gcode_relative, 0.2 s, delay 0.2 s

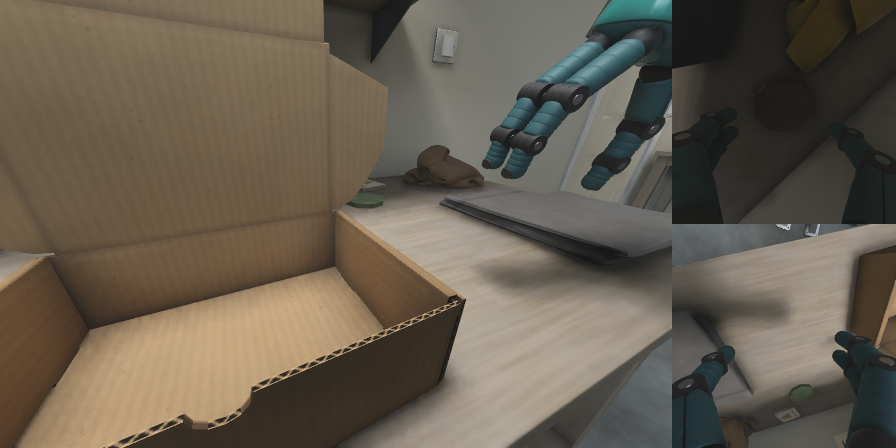R 404 -223 928, 16 21 -96, -21 96 18, 111, tips 0 -64 146, 12 63 146, -12 63 147. L 623 515 861, 10 -10 -99, 68 73 0, 101, tips 0 59 145, 12 -59 147, -12 -60 147. Base. Camera 190 -3 964, 92 -3 -39, -4 -100 0

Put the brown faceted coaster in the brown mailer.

T1 G91 G1 X0.0 Y0.0 Z0.0 A0.0 B0.0 C0.0 S109.9
T2 G91 G1 X0.1 Y-0.6 Z-12.6 A0.0 B0.0 C0.0 S92.7
T2 M100 (thumb) 0.0 -1.0 0.0
T2 M100 (index) 0.0 2.2 0.1
T2 M100 (middle) 0.0 2.0 0.1
